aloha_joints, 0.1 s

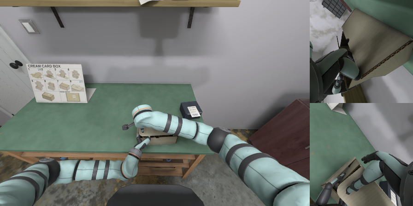R joints 54 11 -60 96 53 -109 102, 438 77 979, 0 0 -100, 98 19 1, 81, tips 13 -11 103, 18 89 104, 3 90 105. L joints 31 35 -86 100 -52 -77 53, 425 75 927, 97 26 3, -25 96 -12, 0, tips 13 -25 104, 17 -35 103, 4 -35 102. Torso joints 355. Base. Head 1 44. Camera 90 1 1487, 70 1 -71, 1 -100 0
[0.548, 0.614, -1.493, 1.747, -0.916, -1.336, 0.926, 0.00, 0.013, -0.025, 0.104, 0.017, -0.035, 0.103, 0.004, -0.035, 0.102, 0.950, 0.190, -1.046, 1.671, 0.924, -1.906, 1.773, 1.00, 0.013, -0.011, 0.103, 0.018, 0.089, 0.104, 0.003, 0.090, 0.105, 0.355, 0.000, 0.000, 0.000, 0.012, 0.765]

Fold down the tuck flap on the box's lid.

[0.547, 0.614, -1.495, 1.739, -0.927, -1.339, 0.936, 0.00, 0.018, -0.049, 0.095, 0.015, -0.023, 0.096, 0.005, -0.027, 0.097, 0.948, 0.193, -1.052, 1.672, 0.908, -1.896, 1.774, 1.00, 0.013, -0.007, 0.105, 0.017, 0.088, 0.104, 0.003, 0.088, 0.105, 0.354, 0.000, 0.000, 0.000, 0.012, 0.765]
